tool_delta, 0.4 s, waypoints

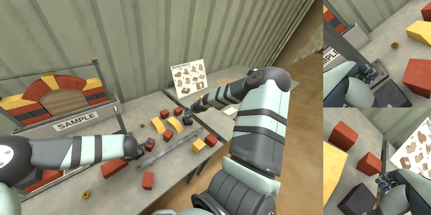R 187 543 536, 0 100 0, -18 0 98, 72, tips 13 -3 105, 18 81 105, 3 81 105, -10 81 102. L -135 541 301, 18 97 15, 60 1 -80, 71, tips 12 2 105, 17 -82 105, 3 -81 105, -11 -81 102. Base. Head -32 41. Camera 616, 0 65 76, 100 0 0

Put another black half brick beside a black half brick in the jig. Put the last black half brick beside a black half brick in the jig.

R500499540499500502485t500508500i500496500m500497500r500499500 L490501540500501499496t500497500i500502500m500502500r500502500 B500500500
